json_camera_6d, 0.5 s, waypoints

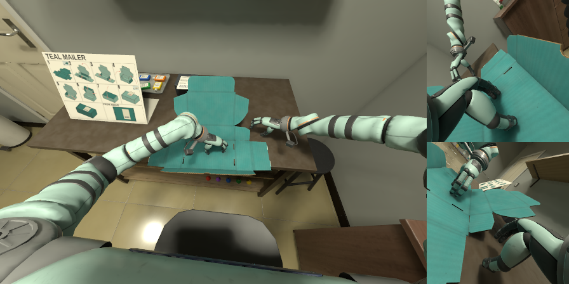R 204 -55 661, -32 34 89, -78 -62 -4, 44, tips 13 11 104, 18 67 105, 3 68 105. L 9 39 622, 3 54 84, -99 11 -3, 53, tips 18 -8 105, 18 -73 106, 4 -73 105. Base. Head 6 50. Camera 559, -1 -54 -84
{"right": {"position": [0.204, -0.055, 0.661], "rotation": [-0.538, 0.706, -0.461, -0.780, -0.624, -0.044], "gripper": 0.044, "thumb": [0.013, 0.011, 0.104], "index": [0.018, 0.067, 0.105], "middle": [0.003, 0.068, 0.105]}, "left": {"position": [0.009, 0.039, 0.622], "rotation": [0.109, 0.836, -0.538, -0.994, 0.107, -0.035], "gripper": 0.053, "thumb": [0.018, -0.008, 0.105], "index": [0.018, -0.073, 0.106], "middle": [0.004, -0.073, 0.105]}, "base": [0.000, 0.000, 0.000], "head": [0.102, 0.875]}

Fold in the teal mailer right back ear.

{"right": {"position": [0.159, -0.018, 0.619], "rotation": [-0.538, 0.708, -0.458, -0.784, -0.620, -0.037], "gripper": 0.044, "thumb": [0.013, 0.011, 0.104], "index": [0.018, 0.067, 0.105], "middle": [0.003, 0.067, 0.106]}, "left": {"position": [0.009, 0.045, 0.629], "rotation": [0.111, 0.835, -0.540, -0.993, 0.120, -0.018], "gripper": 0.054, "thumb": [0.011, -0.007, 0.104], "index": [0.018, -0.073, 0.106], "middle": [0.004, -0.073, 0.106]}, "base": [0.000, 0.000, 0.000], "head": [0.102, 0.875]}
